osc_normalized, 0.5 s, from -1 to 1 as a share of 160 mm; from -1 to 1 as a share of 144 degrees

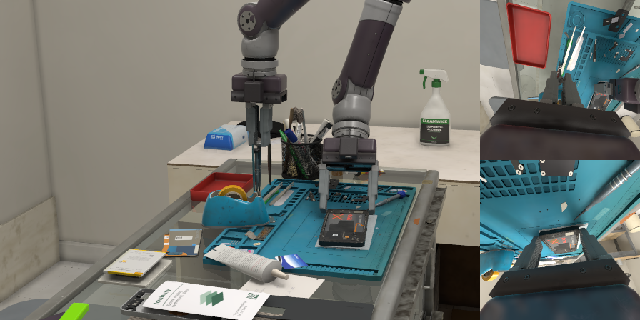R 402 74 25, -8 59 -80, -99 -14 0, 74. L 584 15 124, 2 3 -100, -100 -1 -2, 14. Base. Camera 121 1414 486, 33 -91 -26, -94 -33 -3

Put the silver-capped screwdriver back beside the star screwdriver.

[0.000, 0.000, 0.000, 0.000, 0.000, 0.000, -0.45, 0.006, -0.003, -0.001, 0.000, 0.000, 0.000, 0.31, 0.000, 0.000, 0.000]
